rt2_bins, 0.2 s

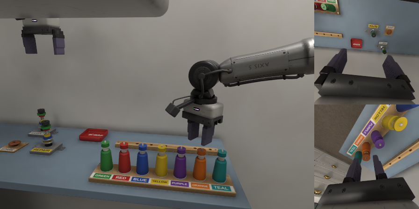R 346 -210 148, 0 0 -100, 58 81 0, 33. L 405 302 368, 0 0 -100, 0 100 0, 94. Base. Camera -161 -188 378, 94 19 -27, 20 -98 2

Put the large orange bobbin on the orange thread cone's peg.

0 118 141 151 128 128 155 56 128 128 128 128 128 128 0 128 128 128
